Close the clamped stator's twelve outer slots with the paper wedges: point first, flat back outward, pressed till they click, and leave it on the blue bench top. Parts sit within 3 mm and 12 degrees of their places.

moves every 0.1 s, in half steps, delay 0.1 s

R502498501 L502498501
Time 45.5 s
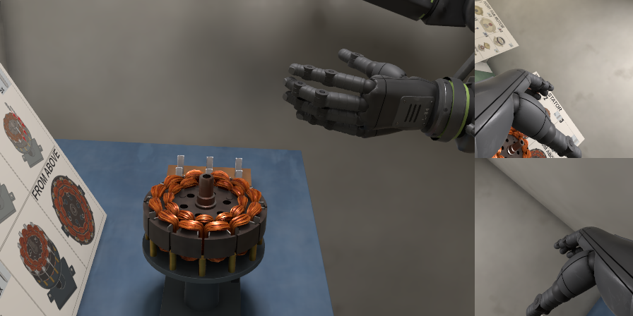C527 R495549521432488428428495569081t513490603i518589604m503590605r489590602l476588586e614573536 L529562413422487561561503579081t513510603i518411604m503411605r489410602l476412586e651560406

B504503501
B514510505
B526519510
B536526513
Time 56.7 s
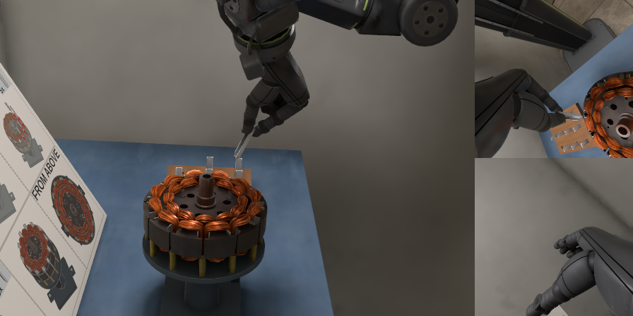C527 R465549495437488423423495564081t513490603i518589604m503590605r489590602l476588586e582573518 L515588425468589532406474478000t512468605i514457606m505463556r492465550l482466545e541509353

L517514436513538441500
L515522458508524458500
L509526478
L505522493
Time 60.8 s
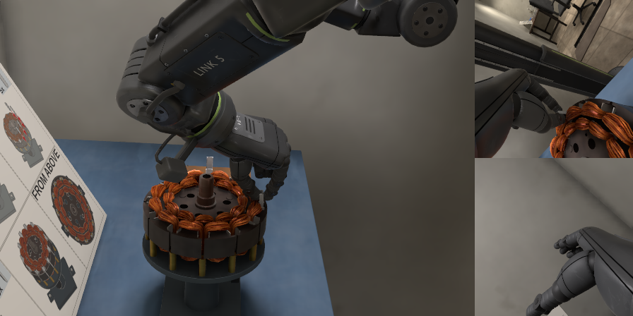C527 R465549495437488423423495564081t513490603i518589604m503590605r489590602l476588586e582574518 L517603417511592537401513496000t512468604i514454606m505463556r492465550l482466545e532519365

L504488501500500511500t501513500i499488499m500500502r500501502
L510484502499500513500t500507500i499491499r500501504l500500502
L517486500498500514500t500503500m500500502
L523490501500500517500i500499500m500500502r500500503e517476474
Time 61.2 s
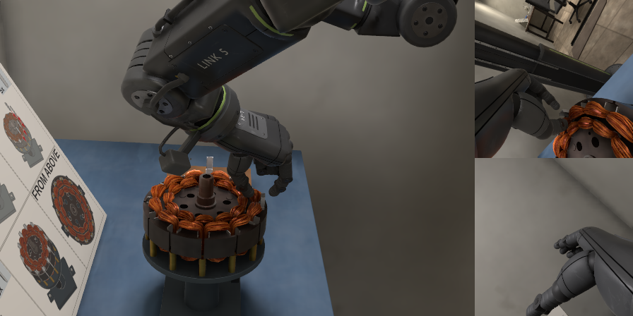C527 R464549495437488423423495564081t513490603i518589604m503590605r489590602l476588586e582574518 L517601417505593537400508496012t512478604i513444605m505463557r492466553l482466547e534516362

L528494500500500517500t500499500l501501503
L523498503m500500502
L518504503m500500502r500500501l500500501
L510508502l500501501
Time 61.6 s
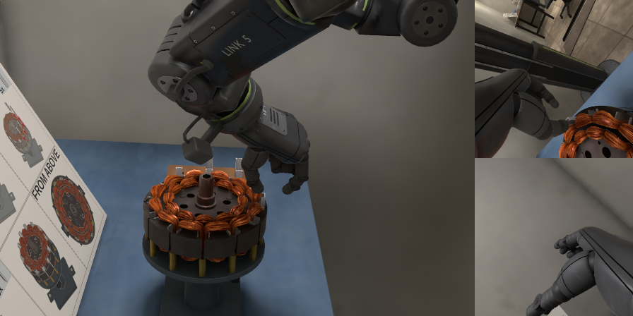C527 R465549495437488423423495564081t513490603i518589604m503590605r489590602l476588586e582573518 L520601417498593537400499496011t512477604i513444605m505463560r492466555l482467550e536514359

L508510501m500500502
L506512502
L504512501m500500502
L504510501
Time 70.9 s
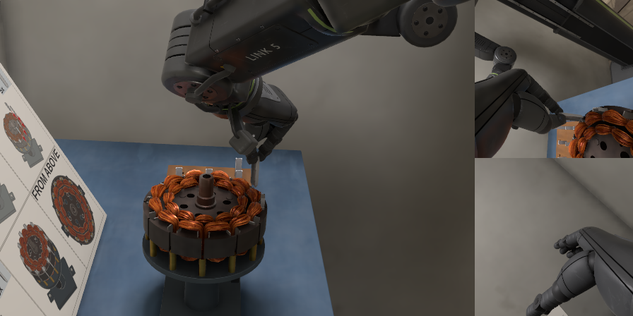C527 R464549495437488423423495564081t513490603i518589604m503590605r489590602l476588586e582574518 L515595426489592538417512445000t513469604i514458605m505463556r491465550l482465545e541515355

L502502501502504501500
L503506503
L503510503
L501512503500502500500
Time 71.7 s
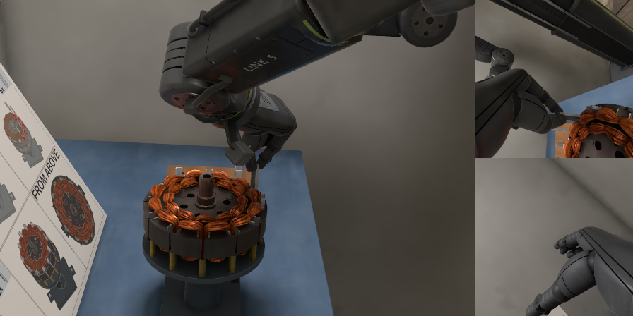C527 R464549495437488423423495564081t513490603i518589604m503590605r489590602l476588586e582574518 L515598426490592539416513447000t513469604i514458605m505463556r491465550l482465545e540517356

L502512501501500498500
L502514501
L502514501
L500512500
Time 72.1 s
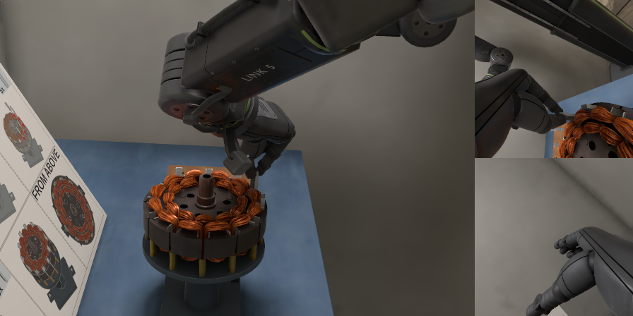C527 R464549495437488423423495564081t513490603i518589604m503590605r489590602l476588586e582574518 L515600426491592539416514447000t513469604i514458605m505463556r491465550l482465545e540518357

L500512500501500498500
hold
hold
hold
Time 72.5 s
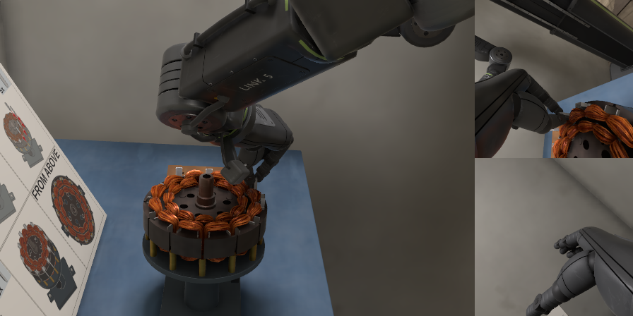C527 R464549495437488423423495564081t513490603i518589604m503590605r489590602l476588586e582574518 L515602425491591540416515448000t513469604i514458605m505463556r491465550l482465545e540519358

hold
L501504503t501494498i500503499
L499506502t500498500i500501500
L499506502t500501500i500499500
hold
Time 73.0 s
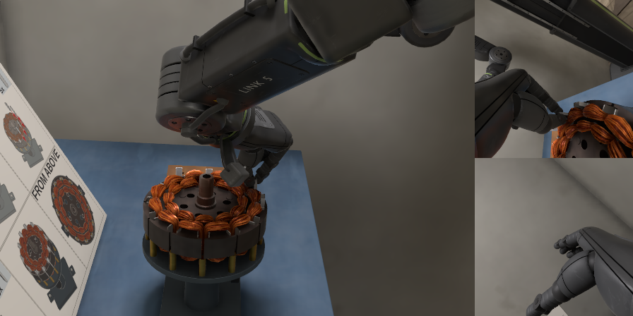C527 R465549495437488423423495564081t513490603i518589604m503590605r489590602l476588586e582574518 L515603425492591540416515448000t513469605i514457606m505463556r491465550l482465545e539520358

L502500501t500502500i500499500
L502498501t500503500i499498500
L504492501498500506500t500506500i499494500m500500501r500500501l500500501
L503488503494500509500t501512500i499488500m500500503r500501502e500482494
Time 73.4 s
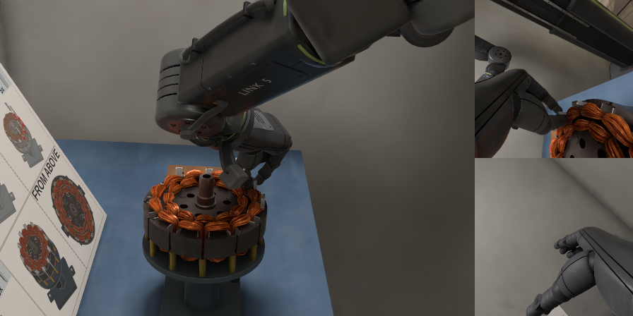C527 R464549495437488423423495564081t513490603i518589604m503590605r489590602l476588586e582574518 L515603425491591539416515448000t512471605i514455606m505463556r491465550l482465545e540520358

L509486506492500514500t500508500i499490500m500500504r500502503e502476490
L514486508491500516500t500503500m500500504r500502503l501502503
L520490510489500517500m500501503
L523494513490500515500t500498500m500500502r500500502l500501503
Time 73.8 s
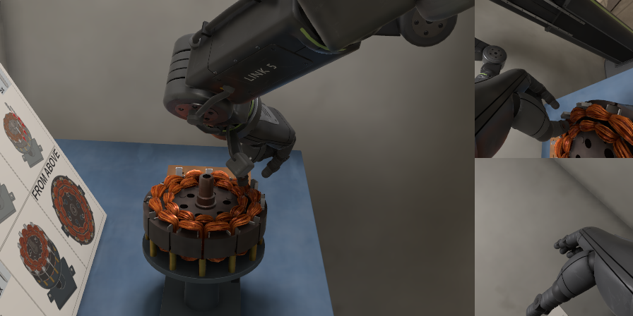C527 R464549495437488423423495564081t513490603i518589604m503590605r489590602l476588586e582573518 L516601426485592536415506447012t513479604i513444606m505463560r491467553l482467547e540516356

L521498513494500510500m500500502
L515502510l500500502
L510508506r500499501
L507510505
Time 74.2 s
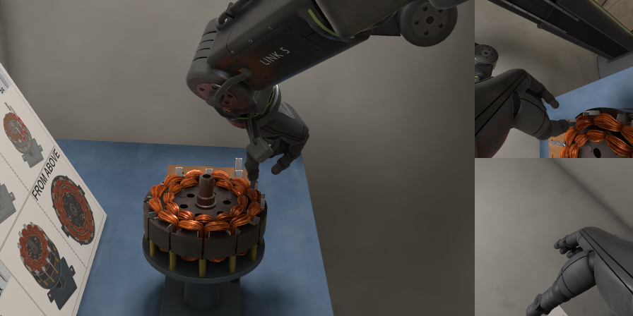C527 R465549495437488423423495564081t513490603i518589604m503590605r489590602l476588586e582573518 L518601427479592532415500447011t513477604i513444606m506464562r491467554l482467550e541515356

L505512504
L503512503r500500501
L504510501
hold
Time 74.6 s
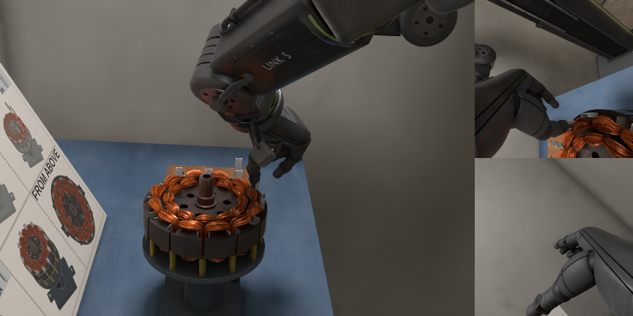C527 R465549495437488423423495564081t513490603i518589604m503590605r489590602l476588586e582573518 L519602427479592532415499447011t512478604i513444606m506464562r491466555l482467550e540516356

hold
Lt503499500
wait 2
L503488503500500500500t504499501
L503472508497496503500
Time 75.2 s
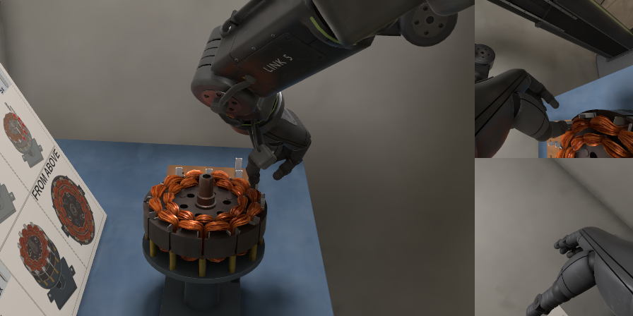C527 R465549495437488423423495564081t513490603i518589604m503590605r489590602l476588586e582573518 L519603427479592532415499447011t511478604i513444606m506464562r491466556l482467550e541516356

L504462527486486518500t504498501e490462498
L503460551474472533500t501499500e469446513
L503478583473452534500t499500500e455478536
L501500610481436527500e460538551
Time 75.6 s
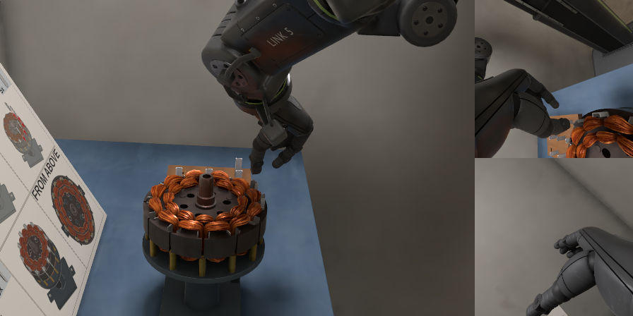C527 R464549495437488423423495564081t513490603i518589604m503590605r489590602l476588586e582573518 L518598431466592520421484440010t515476605i513444606m506464562r491466556l482467550e537510357

L497520630499420513500t498500500e474590559
L491536639520410497500e498626559
L488546642534404490500
L489554644538402492500
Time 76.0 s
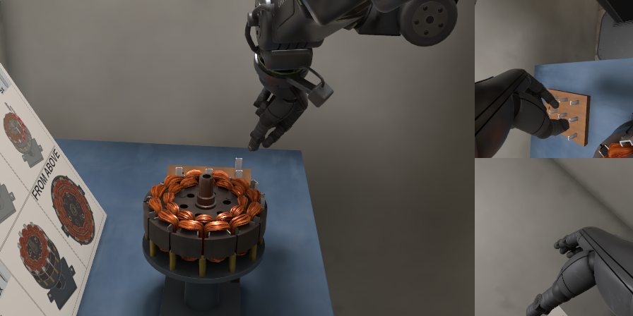C527 R464549495437488423423495564081t513490603i518589604m503590605r489590602l476588586e582573518 L517602451457590502454480413010t513477605i513444606m506464562r491466556l482467550e534527367

L490558649532414496500
L490562653520436499500
L490566653510460502500
L490568649
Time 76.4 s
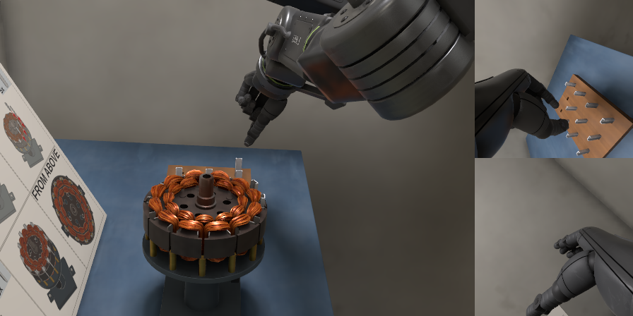C527 R465549495437488423423495564081t513490603i518589604m503590605r489590602l476588586e582573518 L514611475460592498495495400010t513477605i513444606m506464562r491466556l482467550e540550386

L491570628
L496576595
L500572558
L502564527
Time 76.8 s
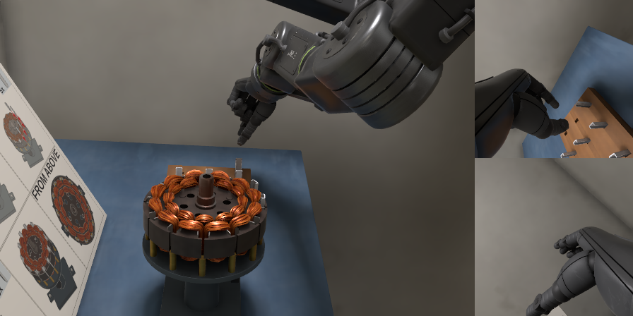C527 R464549495437488423423495564081t513490603i518589604m503590605r489590602l476588586e582573518 L512623495460592496501496400010t513477605i513444606m506464562r491466556l482467550e542558405

L503546510
hold
hold
hold
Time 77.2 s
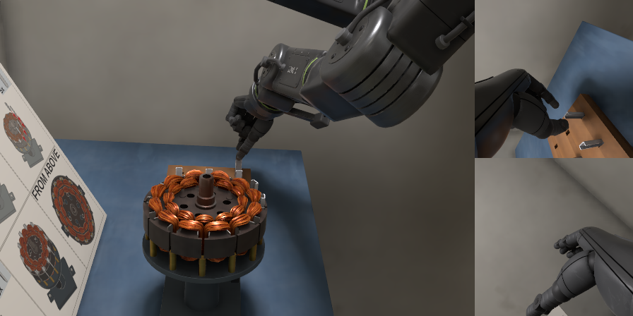C527 R465549495437488423423495564081t513490603i518589604m503590605r489590602l476588586e582573518 L512630497460591496501496400010t513477605i513444606m506464562r491466556l482467550e544560408

hold
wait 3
L501500496
hold
L501500496
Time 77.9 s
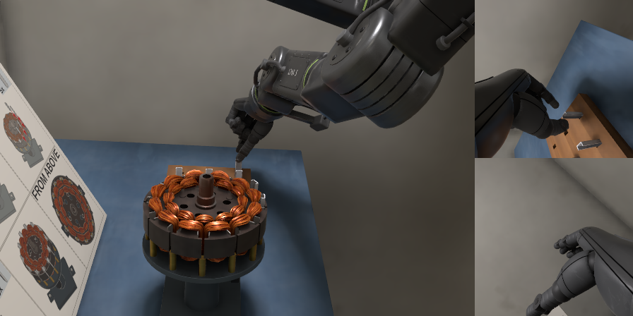C527 R464549495437488423423495564081t513490603i518589604m503590605r489590602l476588586e582573518 L512630497460591496501496400010t513477605i513444606m506464562r491466556l482467550e544560408

hold
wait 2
L502510501501500498500t500493500i501506500
L502518501
L502518501i500506500
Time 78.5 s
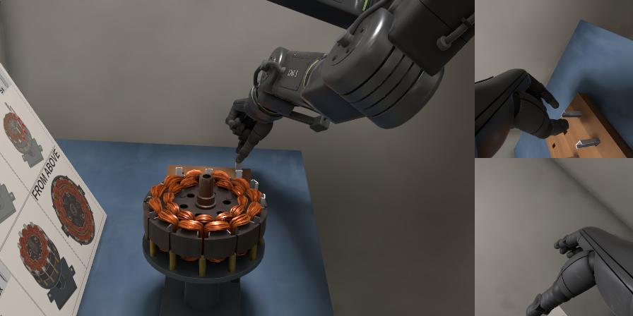C527 R465549495437488423423495564081t513490603i518589604m503590605r489590602l476588586e582573518 L512631497460592496501496400006t513474605i513446606m506464563r491466556l482467550e544560409

L502512501502500501500t500493500i500507500
Lt500494500i500506500
Lt500494499i501507499
Lt500495498i501506498
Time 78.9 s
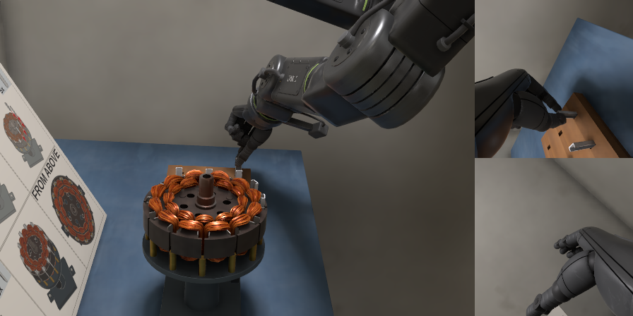C527 R464549495437488423423495564081t513490603i518589604m503590605r489590602l476588586e582573518 L512633497460592497501497400000t513467605i513453606m506464563r491466556l482467550e545561409

Lt501493497i502508497m500500498r500500498l501500498
Lm500500497
L503496499t501492498i501507498r500500497
L503486499t500493498m500500497l500500498
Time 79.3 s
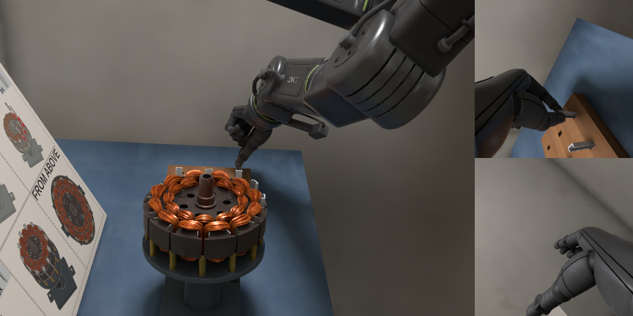C527 R464549495437488423423495564081t513490603i518589604m503590605r489590602l476588586e582573518 L512633497460592497501497400000t513466604i515455606m506464560r491466554l482467549e545561409

L503470499m500500497r500500498l500500498
L501444496e477480478
L501420487500504500500t501493498m500500498r500500498l500499498
L498402458501510498500
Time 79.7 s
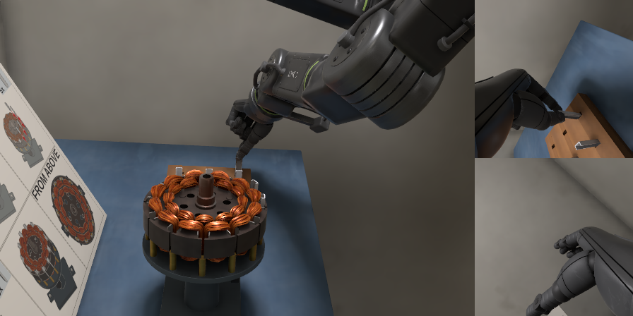C527 R465549495437488423423495564081t513490603i518589604m503590605r489590602l476588586e582573518 L512628497460592497501497400000t512466605i514454606m506463557r492467552l482467547e542558406

L497396423501520498500
L495398388499526497500
L494404364495532496500m500499499r500499499
L495410351493534497500
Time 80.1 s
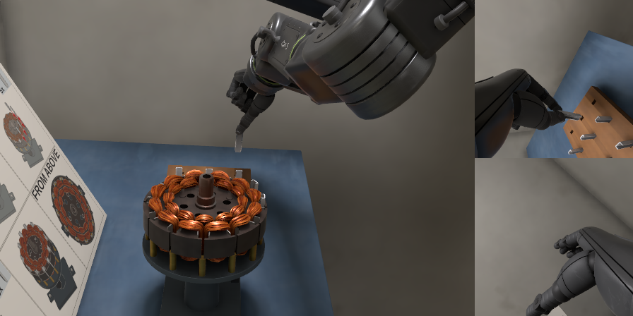C527 R464549495437488423423495564081t513490603i518589604m503590605r489590602l476588586e582573518 L511611484460592501490497401000t512465605i514454606m506463556r492467551l482466545e535546388

L494412344490534498500
L494412344493534497500
L495416343499534493500
L494428349511530489500e546378385
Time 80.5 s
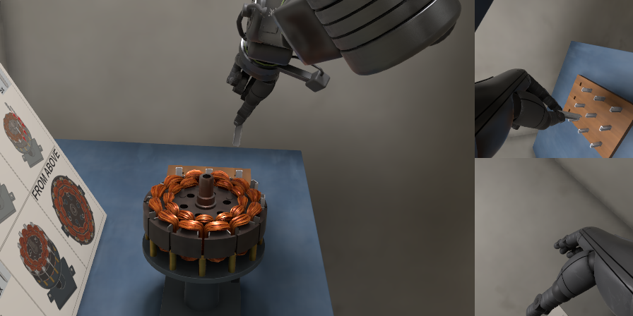C527 R464549495437488423423495564081t513490603i518589604m503590605r489590602l476588586e582573518 L511597459461592505471493405000t512465605i514454606m506462556r492466550l482466545e534524366

L492442359523526486500e573424398
L490470380528520485500
L490498403527514487500
L492522434520510493500
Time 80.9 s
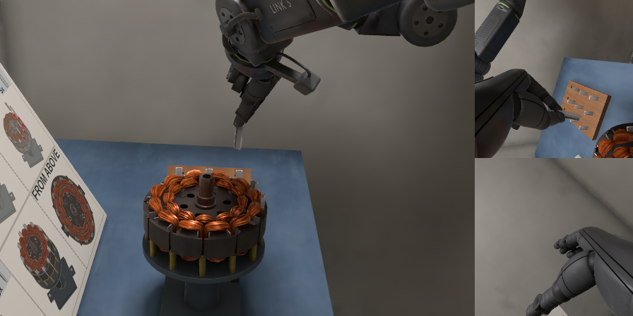C527 R465549495437488423423495564081t513490603i518589604m503590605r489590602l476588586e582573518 L510590438470593519457505410000t512465605i514454606m506462556r492466550l482466545e546516352

L495534465
L497528486
hold
L503506499
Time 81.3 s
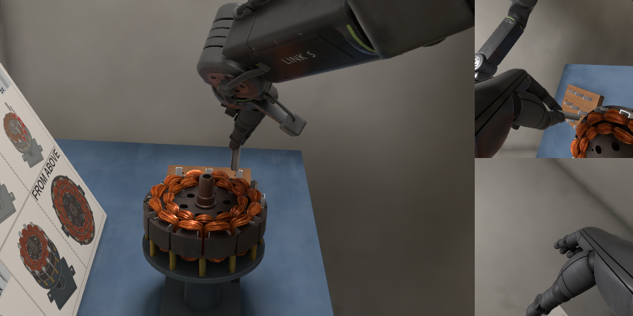C527 R464549495437488423423495564081t513490603i518589604m503590605r489590602l476588586e582573518 L509594432473592527454512412000t512465605i514454606m506462556r492466550l482466545e548519351

hold
Lt502494498r500499499
hold
hold
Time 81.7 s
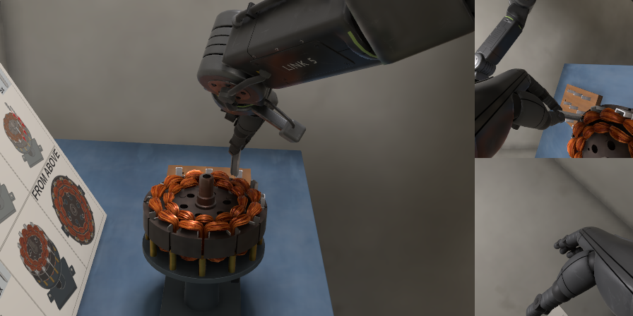C527 R465549495437488423423495564081t513490603i518589604m503590605r489590602l476588586e582573518 L509595431473592527454512412000t513466605i514454606m506462556r492465550l482466545e548519351

hold
L502498505
hold
hold
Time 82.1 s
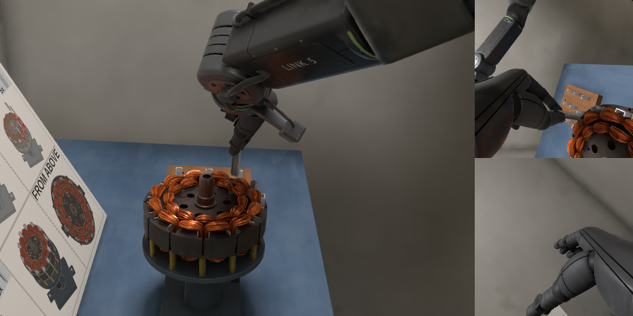C527 R464549495437488423423495564081t513490603i518589604m503590605r489590602l476588586e582573518 L509595432473592527454512412000t513466605i514455606m506462556r492465549l482466545e548519351

hold
hold
L500500500504500500500
L499504497509498499500
L499506497
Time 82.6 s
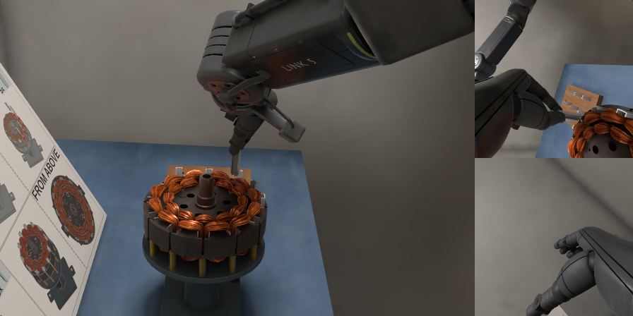C527 R464549495437488423423495564081t513490603i518589604m503590605r489590602l476588586e582573518 L509595432473592529455514412000t513466605i514455606m506462556r492465549l482466545e549520351

L502510501504500500500
L502512501
L503512503
L501512503
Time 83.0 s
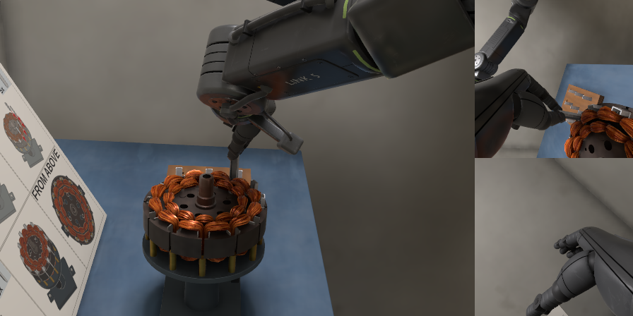C527 R464549495437488423423495564081t513490603i518589604m503590605r489590602l476588586e582573518 L509597431473591530455516412000t513466605i514455606m506462556r492465549l482466545e549521351

L502512501503500499500
L502512501
L502512501
L502512501
